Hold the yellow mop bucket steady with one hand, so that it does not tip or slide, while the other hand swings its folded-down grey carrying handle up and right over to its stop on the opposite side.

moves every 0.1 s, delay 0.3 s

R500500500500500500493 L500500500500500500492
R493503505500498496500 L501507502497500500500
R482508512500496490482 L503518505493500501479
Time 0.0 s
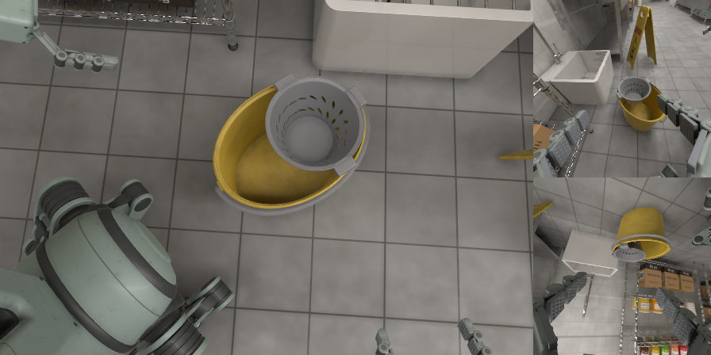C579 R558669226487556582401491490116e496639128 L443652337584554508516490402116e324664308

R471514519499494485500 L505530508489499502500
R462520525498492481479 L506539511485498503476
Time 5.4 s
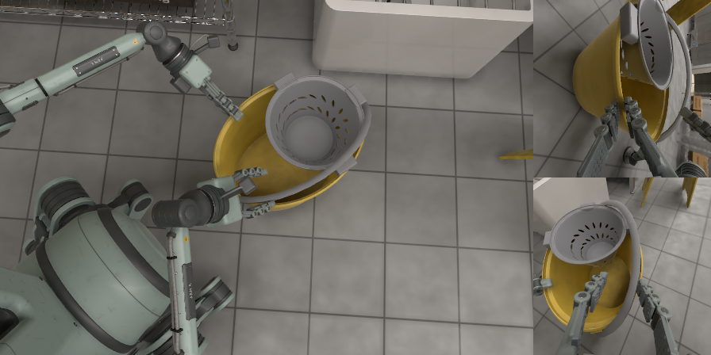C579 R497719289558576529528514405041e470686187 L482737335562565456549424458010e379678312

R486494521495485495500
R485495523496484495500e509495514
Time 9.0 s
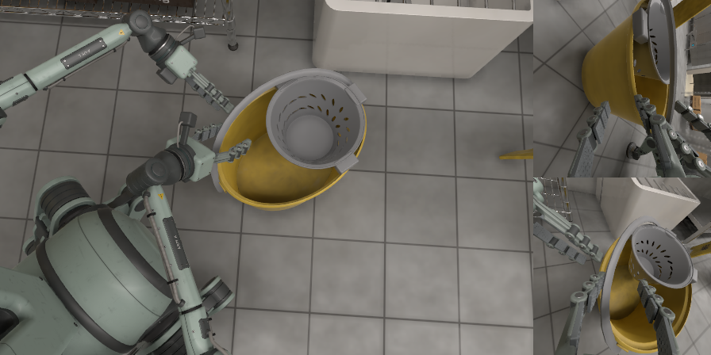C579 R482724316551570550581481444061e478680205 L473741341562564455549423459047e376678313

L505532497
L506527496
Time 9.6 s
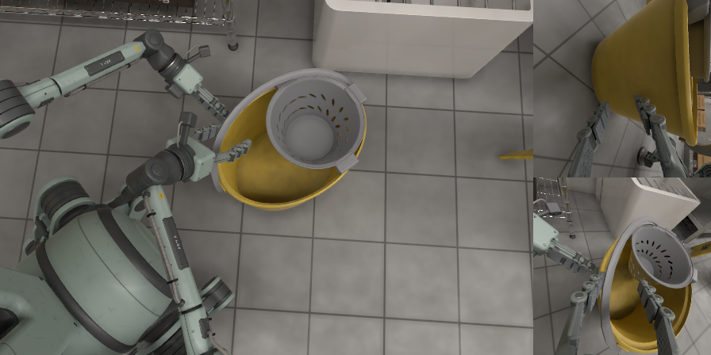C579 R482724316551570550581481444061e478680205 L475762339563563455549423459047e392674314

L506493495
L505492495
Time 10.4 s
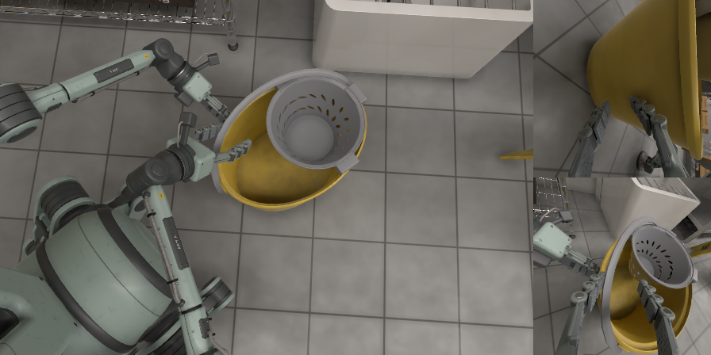C579 R482724316551570550581480444061e478680205 L479760337562564455549424458046e391676312

R498507503496496497500
R496510505494495495500
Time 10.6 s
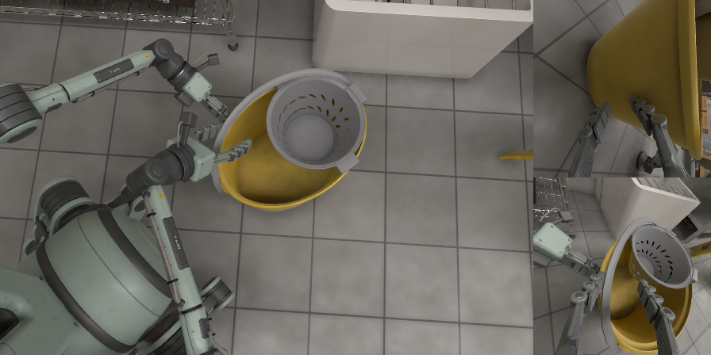C579 R482724316551570550581480444061e478680205 L479760336562564455549423459046e391676312

R494512506493495494500e502495516
R495514506491495493500e505491522
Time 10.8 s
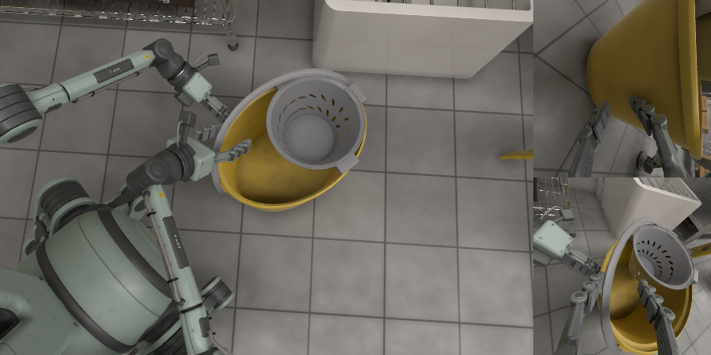C579 R482726316551570549582477447061e478680206 L479760336562564455549423459046e391676312

R497516505490496492500e499492523
R497516505489497491500e491495524
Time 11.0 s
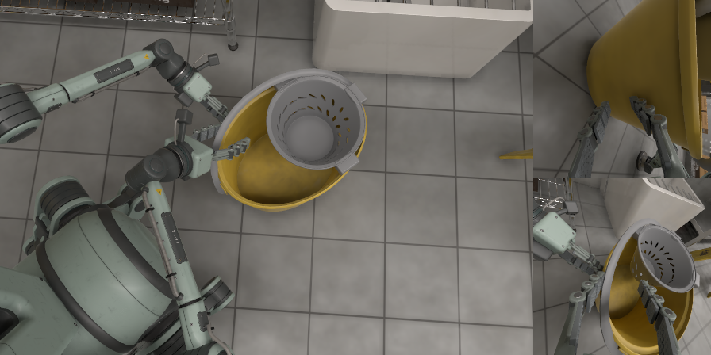C579 R480729318554570546582468453067e478679209 L479760336562564455549423459046e391676312

R497515504488498491500
R497512503488499493500
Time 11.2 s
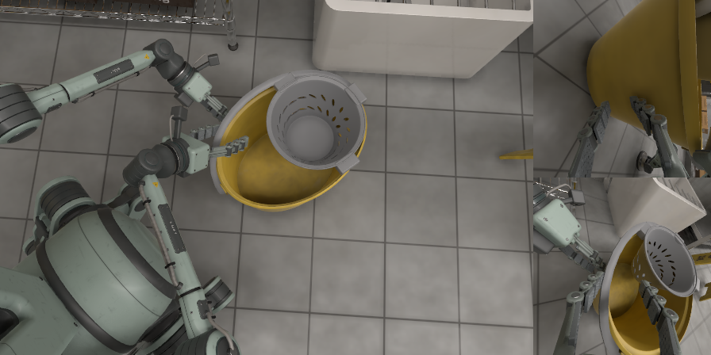C579 R480732319556570543582462457067e478677215 L479760336562564455549423459046e392675312

R498509502490500494500
R499506501493500495500
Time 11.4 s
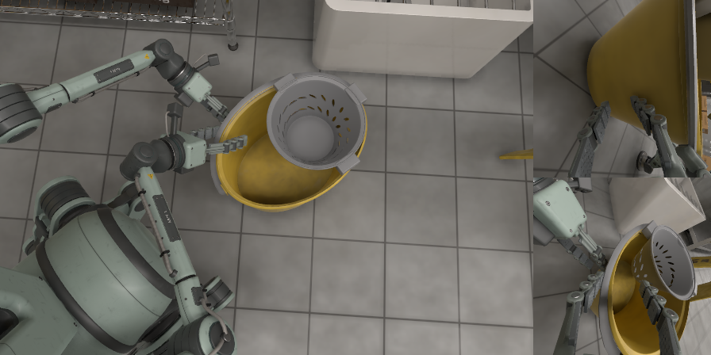C579 R479736320561570538579452462067e475677220 L479760336562564455549423459046e392676312

R499504501496500497500
hold
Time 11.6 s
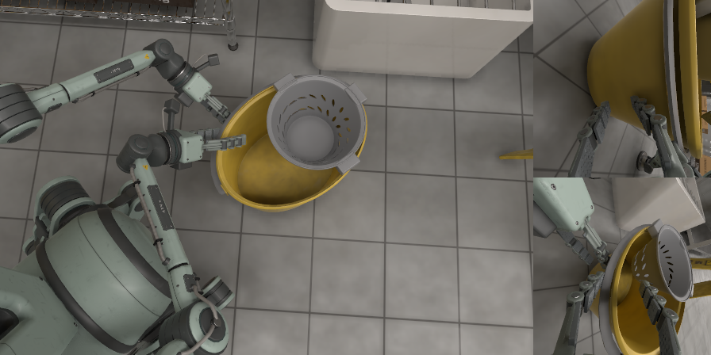C579 R478738320565569531576444467067e472676224 L479760336562564455549423459046e392676312

R500501500
hold
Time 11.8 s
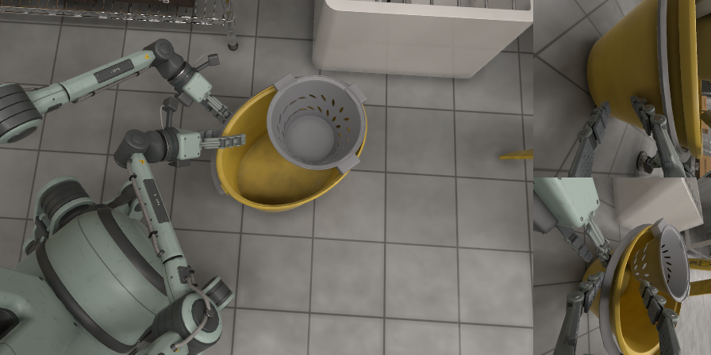C579 R478739321566569530575442468067e470675226 L479760336562564455549423459046e392676312

hold
R496500498500499500500e503499500 L497499503
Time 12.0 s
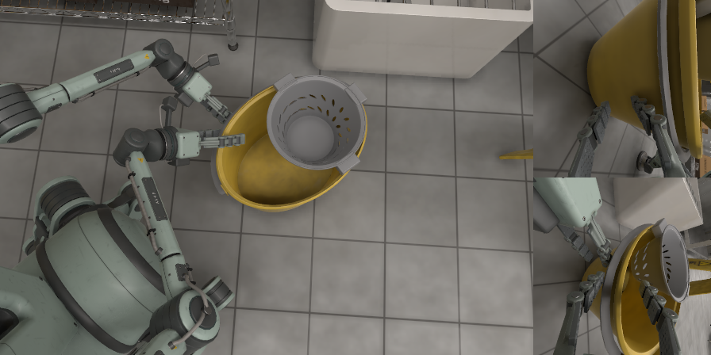C579 R478739321566569530575442468067e470675227 L479760336562564455549423459046e392676312

R492498496e505498500 L492498507
R487491494500499500500 L486497510
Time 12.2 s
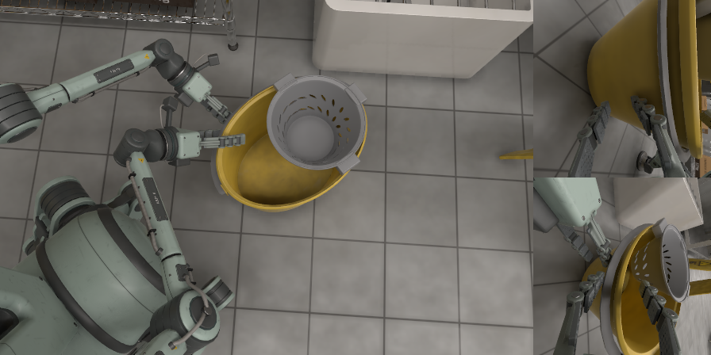C579 R478739321566569530575442468067e470675227 L479760336562564455549423459046e392676312

R483483493 L484497512500500500503
R482479496 L482500512
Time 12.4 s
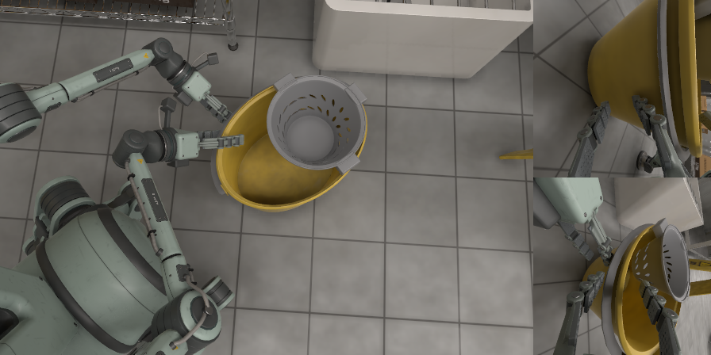C579 R477739320566569530575442469067e471675226 L478760338562564455549423459047e390675312

R484477500 L482502511
R486476504 L482505510
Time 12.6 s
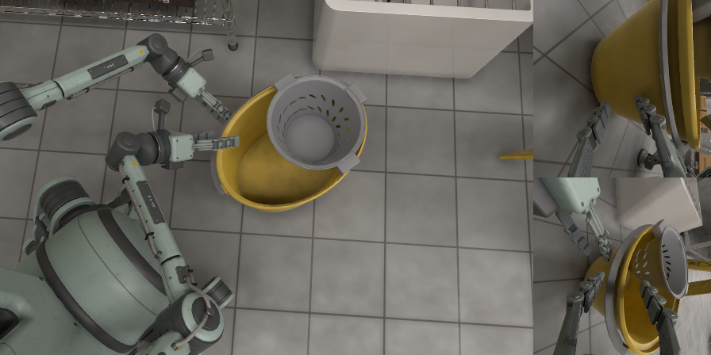C579 R472734318566569531575442469067e471676225 L473759341563564456549423458047e388675313

R488476507 L483505510
R492481507 L487505507
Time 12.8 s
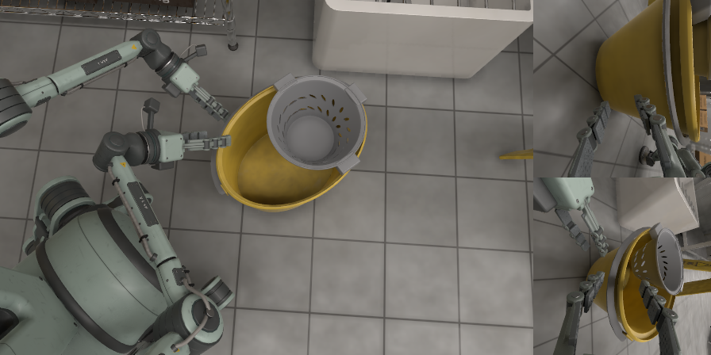C579 R469730318566569531575442469067e471676226 L470760343562564455549423459048e386675315

R495487505 L491503505
R497493502 L495502503
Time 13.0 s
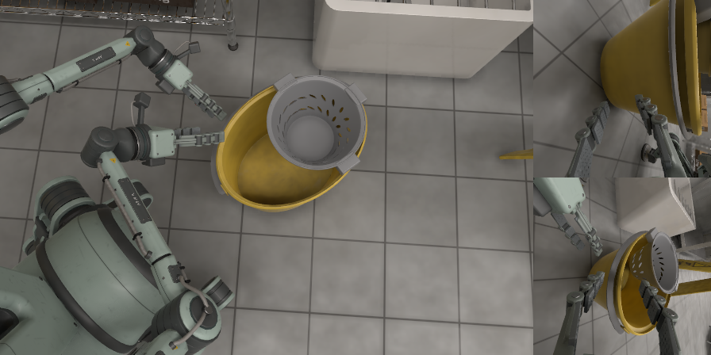C579 R467725319566569531575442469067e470675228 L466761345563564455549423459050e385674316

hold
hold
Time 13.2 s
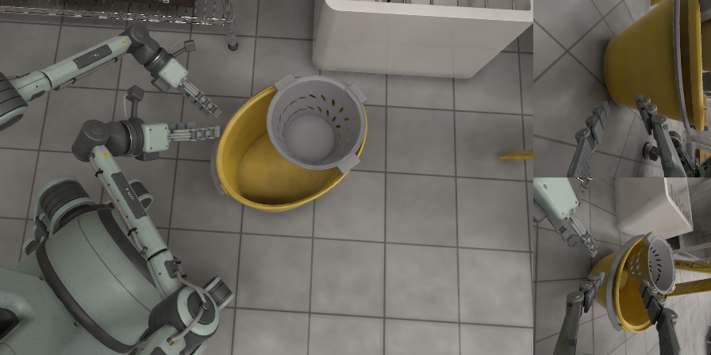C579 R465721320566569531575442469067e469674229 L464762346563564455549423459050e385674316

hold
hold
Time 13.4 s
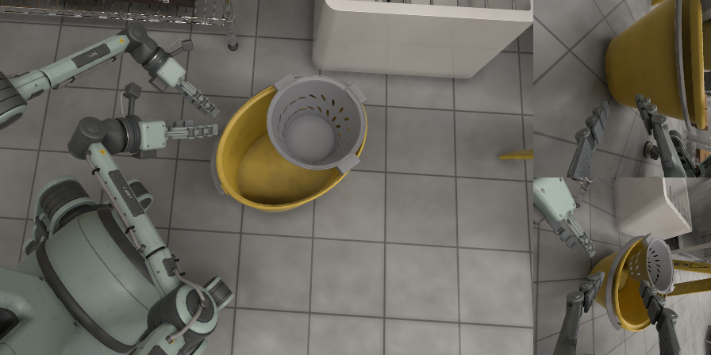C579 R465721320566569531575442469067e469674229 L464762346563564455549423459050e385674317

hold
hold
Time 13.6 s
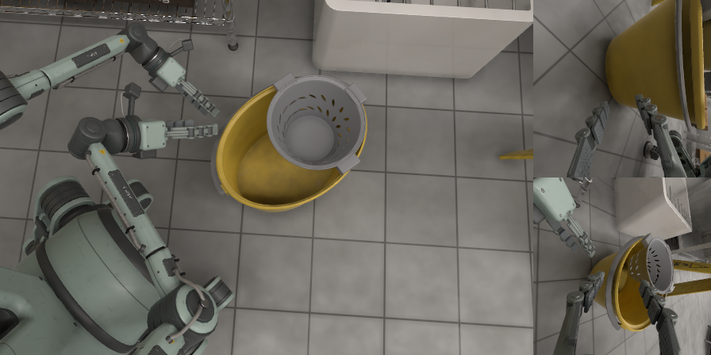C579 R465721320566569531575442469067e469674229 L464762346562564455549423459050e385674317

hold
hold
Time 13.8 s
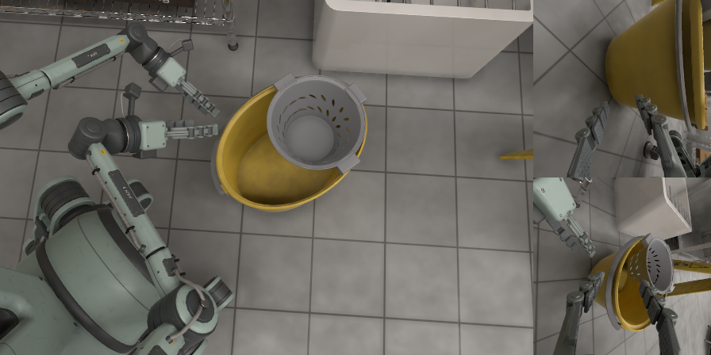C579 R465721320566569531575442469067e469674229 L464762346562564455549423459050e385674317

hold
hold
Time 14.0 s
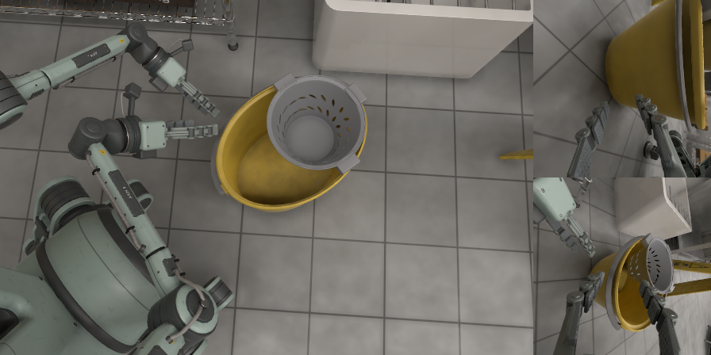C579 R465721320566569531575442469067e469674229 L464762346562564455549423459050e385674317

hold
hold
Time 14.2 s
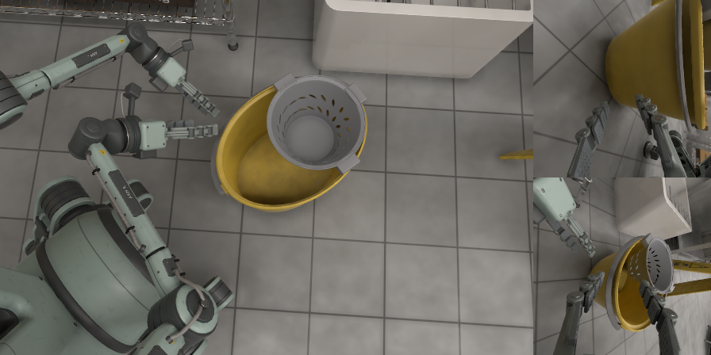C579 R465721320566569531575442469067e469674229 L464762346562564455549423459050e385674317

done
